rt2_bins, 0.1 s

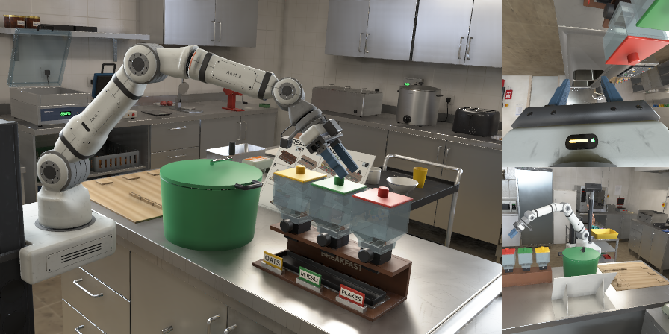R 292 -753 362, 8 -72 -69, 99 11 0, 60. Base. Camera -748 -1238 641, 78 57 -25, 60 -80 5

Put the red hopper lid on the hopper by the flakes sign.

1 128 128 128 128 128 128 117 128 128 128
